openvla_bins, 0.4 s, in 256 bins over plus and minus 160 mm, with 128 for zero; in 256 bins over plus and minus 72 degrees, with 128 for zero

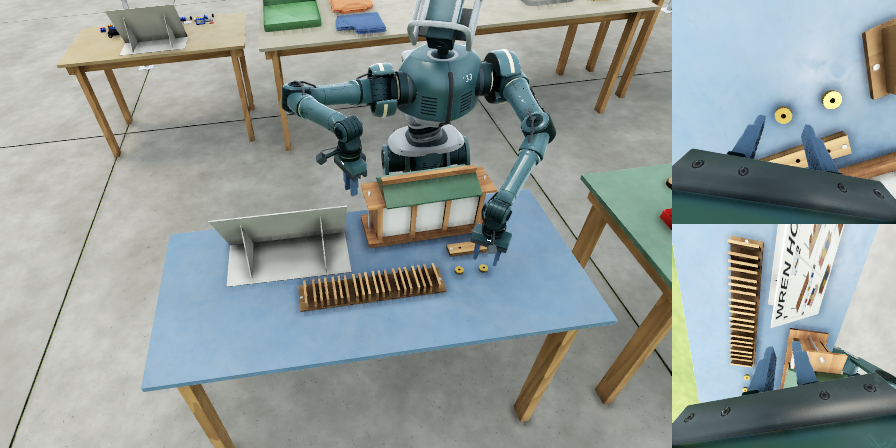R 46 -106 1390, 6 72 69, -49 -58 65, 24. L 484 111 1491, 6 71 70, -87 -30 38, 52. Base. Camera 1203, -5 -72 -69

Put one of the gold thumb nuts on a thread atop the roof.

128 128 128 128 128 128 55 129 137 137 128 128 128 120 128 128 128
